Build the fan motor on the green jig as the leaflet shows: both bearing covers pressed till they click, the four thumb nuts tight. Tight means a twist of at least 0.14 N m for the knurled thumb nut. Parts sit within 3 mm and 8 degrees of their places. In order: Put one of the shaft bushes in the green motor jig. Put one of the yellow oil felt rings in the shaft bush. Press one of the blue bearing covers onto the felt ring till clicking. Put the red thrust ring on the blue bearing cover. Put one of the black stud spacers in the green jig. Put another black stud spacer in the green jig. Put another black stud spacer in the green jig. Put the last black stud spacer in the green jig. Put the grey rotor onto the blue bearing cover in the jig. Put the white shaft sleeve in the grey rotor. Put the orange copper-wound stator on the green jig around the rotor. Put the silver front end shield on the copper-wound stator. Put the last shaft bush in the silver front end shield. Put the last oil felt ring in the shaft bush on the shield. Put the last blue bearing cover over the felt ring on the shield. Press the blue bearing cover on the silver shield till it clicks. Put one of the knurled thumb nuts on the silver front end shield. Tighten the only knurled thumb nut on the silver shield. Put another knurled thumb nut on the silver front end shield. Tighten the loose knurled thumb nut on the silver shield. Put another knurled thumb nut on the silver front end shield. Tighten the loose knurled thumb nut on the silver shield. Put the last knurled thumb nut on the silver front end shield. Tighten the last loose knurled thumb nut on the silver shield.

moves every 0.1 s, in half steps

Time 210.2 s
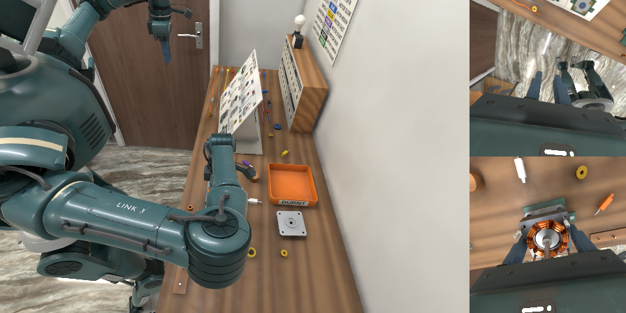C546 R498654354499600500496500400080e500578282 L446593454500600500511500401024e382562484

hold
hold
hold
R500506500500500498514
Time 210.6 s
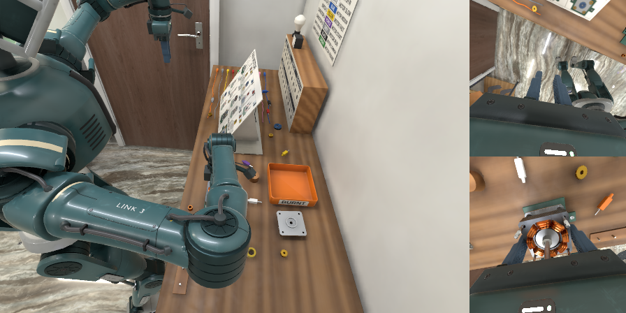C546 R498654354499600500496500400080e500578282 L446593454500600500511500401024e382563484

R500506500500500498512
hold
hold
hold
hold
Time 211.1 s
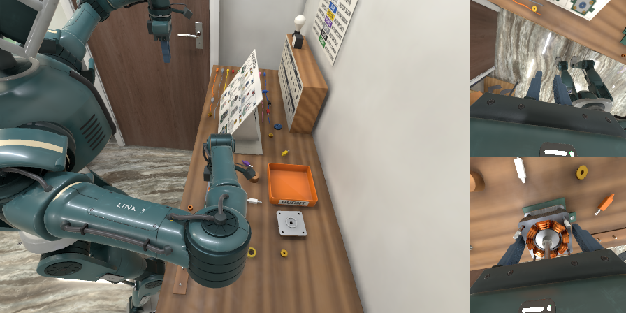C546 R498655354500600500496500400092e500579283 L446593454500600500511500401024e382563484

R500476500
R500448500
R500420500
R500404500
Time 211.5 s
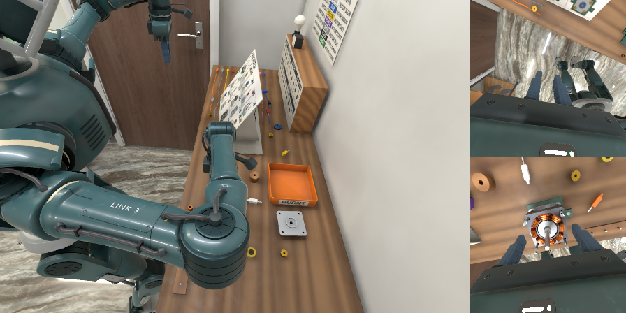C546 R498642354500600500496500400092e499574281 L446593454500600500511500401024e382563484

R502396500
R504398500500500500512e490448493
R514412497500492500500
R528430493500482502500
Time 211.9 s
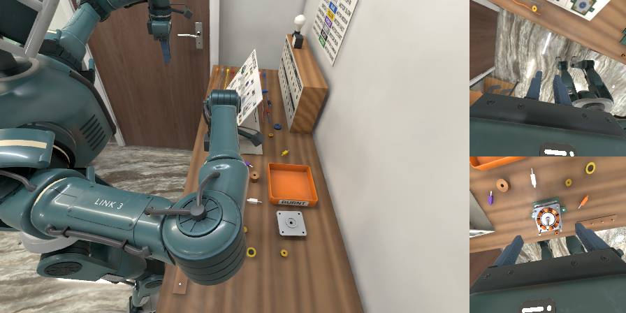C546 R500622354500600500500500400104e497564279 L446593454500600500511500401024e382563484

R549458485500462500500
R569482480500442500500
R585506478498432500500
R595522475498428498500
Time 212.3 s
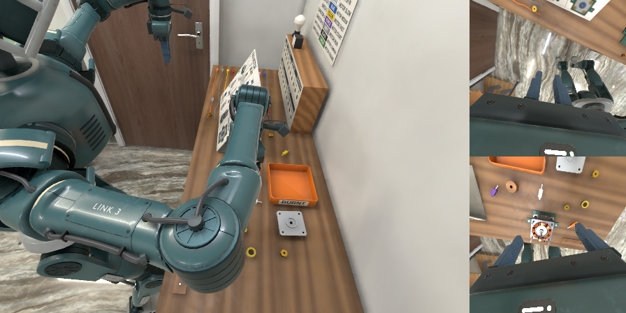C546 R516619350499600500541500409104e497565277 L446593454500600500511500401024e382563484

R595532475500426498500
R593538475500424498500
R591546475500422498500
R589550475500422498500
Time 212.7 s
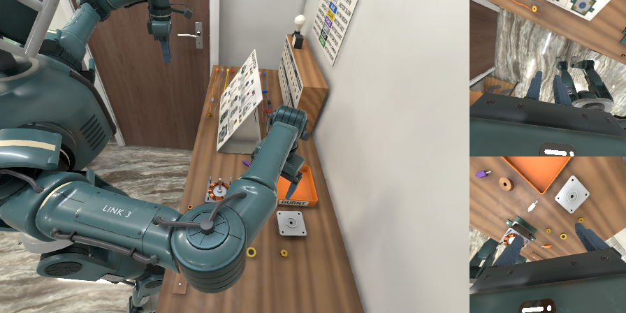C546 R535628344499600500583501445104e498571279 L446593454500600500511500401024e382563484

R585552478500424498500e509522524
R579552478498426496500
R569556482500432496500
R557566485500444498500
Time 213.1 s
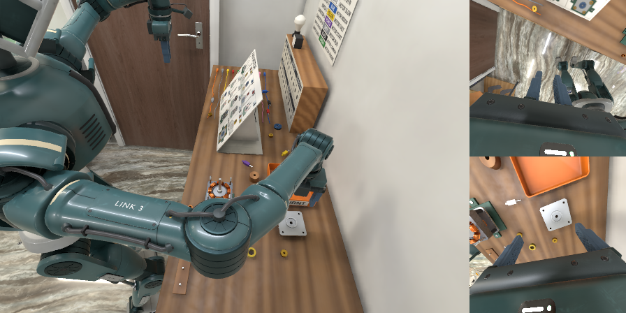C546 R551639340499600500600501493104e500577284 L446593454500600500511500401024e382563484

R544580490500468498500
R528590495500488498500
R514580497
R504560500
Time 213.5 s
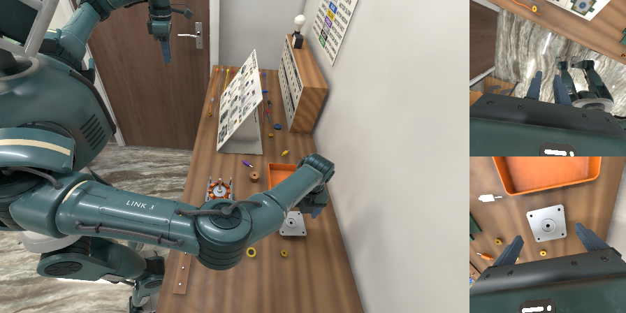C546 R556656339499600500600501502104e501585290 L446593454500600500512500401024e382563484

R500532500
hold
hold
hold
R500520500
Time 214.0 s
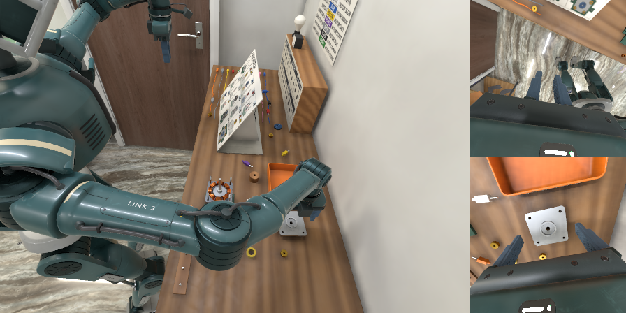C546 R556659339500600500600500502104e501587290 L446593454500600500512500401024e382563484

R500540498
R500548498
R500540500
R500524500
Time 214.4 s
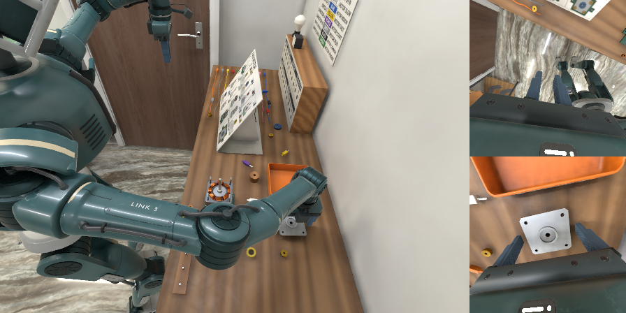C546 R556667339500600500600500502104e501592292 L446593454500600500511500401024e382563484

hold
hold
R500498500500500500468
hold
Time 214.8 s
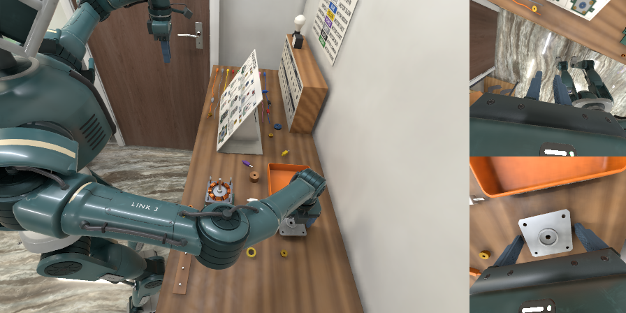C546 R556668339500600500600500502098e501592293 L446593454500600500511500401024e382563484

hold
hold
hold
hold
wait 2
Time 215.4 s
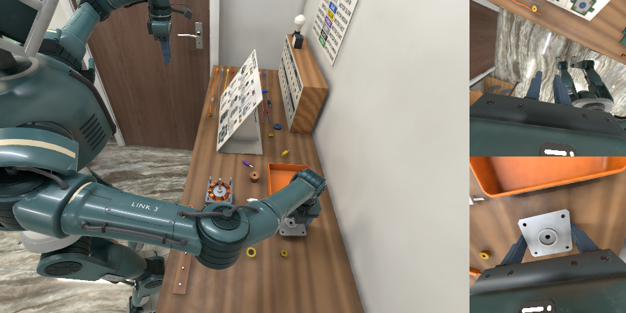C546 R556668339500600500600500502083e501592293 L446593454500600500511500401024e382563484

R492478502
R482454507500494500500
R461438512500472500500
R439434517500450500500
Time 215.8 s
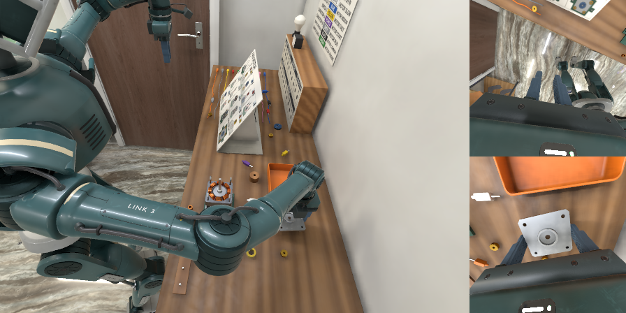C546 R552660340500600500599500511083e500588288 L446593454500600500511500401024e382563484

R427428520500440502500
R423424522498438502500
R421424522498436502500e493456472 Le498500500
R421426522500436502500
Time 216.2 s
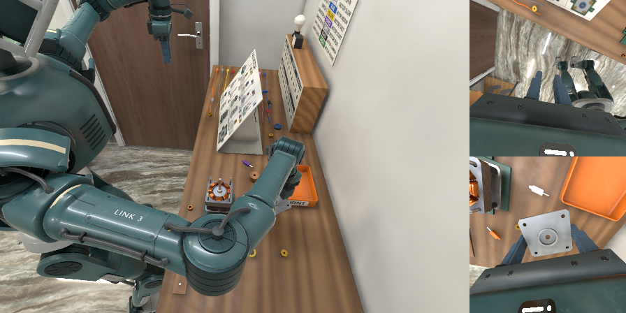C546 R536645344501600500585499553083e499579280 L446593454500600500512500401024e382563484

R419428522500436502500
R415434524500438502500
R407446525498434500500
R401456527500430500500
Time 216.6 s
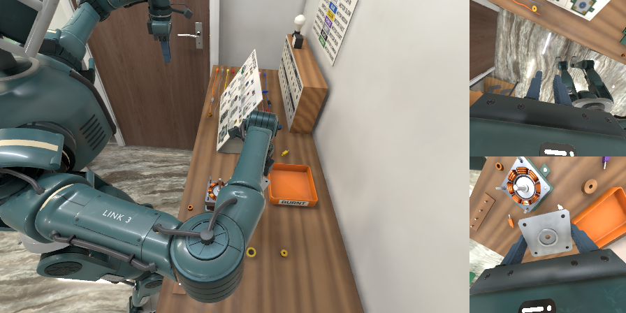C546 R518631349501600500551500586083e498573277 L446593454500600500511500401024e382563484

R401474527500426502500
R409490527500430502500
R437506517498454502500
R468514510500478502500
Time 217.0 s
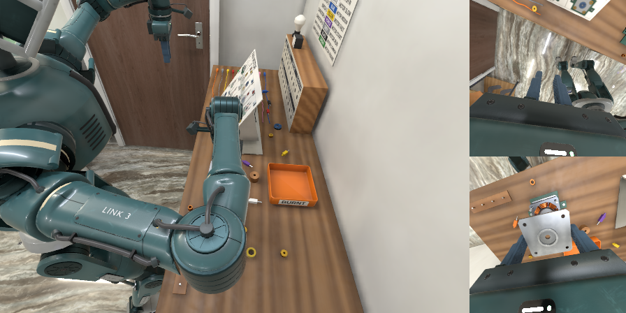C546 R500628354501600500507500600083e498572279 L446593454500600500511500401024e382562484

R488512503500492502500
hold
hold
hold
